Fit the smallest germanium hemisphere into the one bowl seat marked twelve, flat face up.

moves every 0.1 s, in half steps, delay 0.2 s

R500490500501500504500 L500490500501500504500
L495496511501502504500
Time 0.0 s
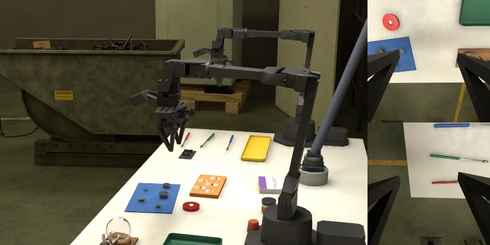C515 R537618827501600500478500402066 L494617607501600500478500403066

L485504524502506504500
L476518549502512504500
L466536577502520504472
L458548600502526504500
L452556615502530504500
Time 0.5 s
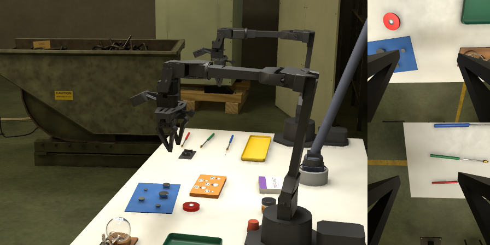C515 R537618827501600500478500402066 L493618609500600500476500403066

L449558623502532504500
L450560627502534504500
L450560629502534504500
L450558631502534504500
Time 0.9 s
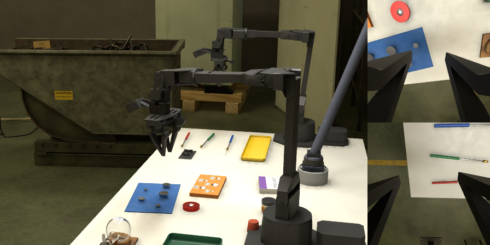C515 R537618827501600500478500402066 L488626621500600500465500406038

L452560631502532504500
L452560629502532504500
L453562623503532506500
L456560615505530505500
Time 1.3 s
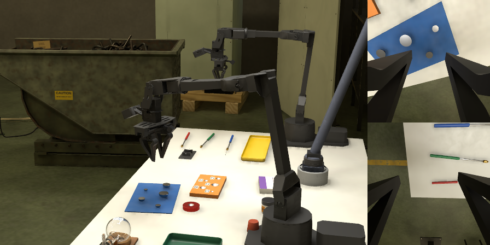C515 R537618827501600500478500402066 L481636640500600500449500414038

L461558602505524505500
L465554587
L474552566502506502500
L484552546
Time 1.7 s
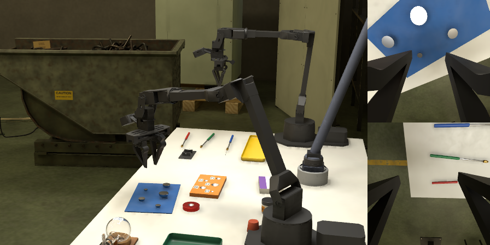C515 R537618827501600500478500402066 L474648659500600500435500424038

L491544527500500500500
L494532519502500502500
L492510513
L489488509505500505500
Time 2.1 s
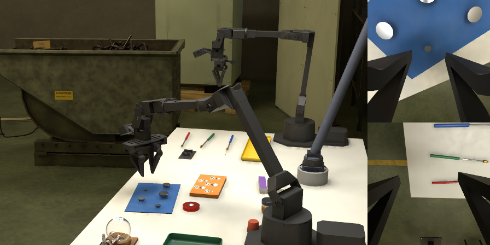C515 R537618827501600500478500402066 L471657666500600499433500426038

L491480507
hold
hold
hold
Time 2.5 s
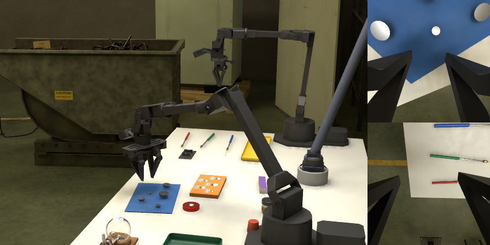C515 R537618827501600500478500402066 L471661667501600499433500426038

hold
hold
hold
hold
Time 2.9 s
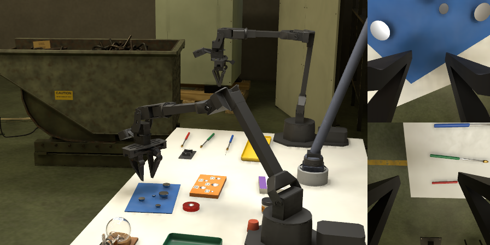C515 R537618827501600500478500402066 L471661667501600499433500426038

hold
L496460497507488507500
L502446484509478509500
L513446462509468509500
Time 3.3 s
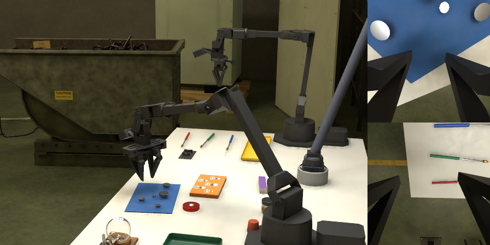C515 R537618827501600500478500402066 L471661667501600499433500426038

L519444445509464511500
L521456441509464511500
L519468447509464509500
L513472462509464509500
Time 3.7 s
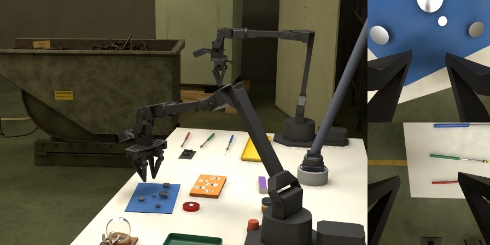C515 R537618827501600500478500402066 L473661662501600499443500418038

L507474477509466509500
L503474490507476507500
L499474496
hold
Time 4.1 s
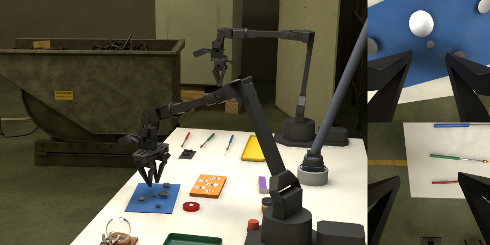C515 R537618827501600500478500402066 L477662655500600500458500409038

L496468501
hold
hold
L492488503505498505484
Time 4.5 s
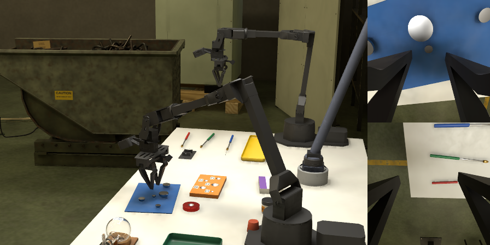C515 R537618827501600500478500402066 L478663654500600500465500406038

L490510501502498504500
L490522499
L490530497
L493530495
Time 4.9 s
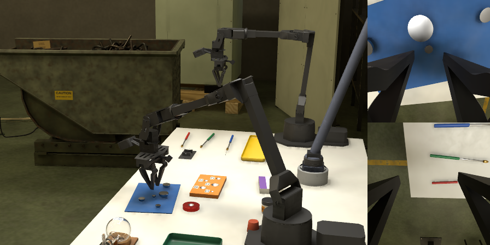C515 R537618827501600500478500402066 L477664654499600501465500406028

L494524497498500502500
L496518497
L496512499500500502500
L498498502
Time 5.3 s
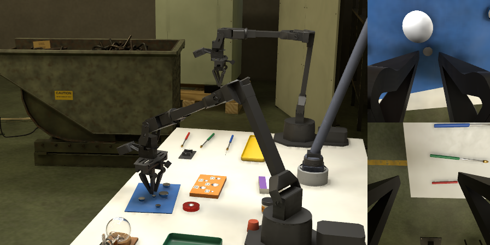C515 R537618827501600500478500402066 L476668654499600501465500406022

L499488504502500504500
L499486504
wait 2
L501492506502500502500
L501496508
L503500508
L503500510
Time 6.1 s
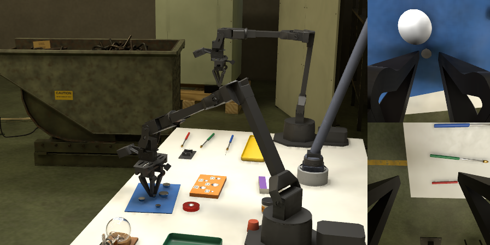C515 R537618827501600500478500402066 L476670654498600500465499406022

L501494508
L499488506502500502500
hold
hold
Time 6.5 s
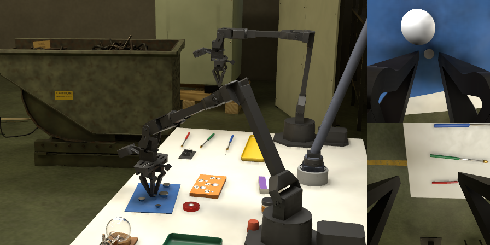C515 R537618827501600500478500402066 L476670655498600501465500406022

hold
L497492504
L497496504
L496498502
hold
L498492502
L496488502502500504500
L496486502
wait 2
L497472504505500505500
L495460505507500507500
L497458504507500509500
L497458504
L495462505
L495468505505500507500
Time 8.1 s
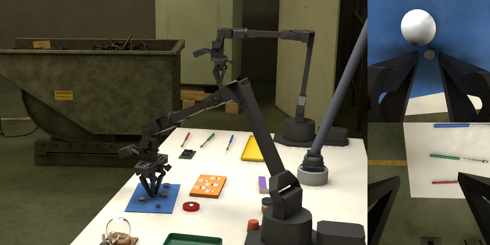C515 R537618827501600500478500402066 L477670655498600501465500406022

hold
L495468505
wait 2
L495468505505500505497
L495468505505500505496
hold
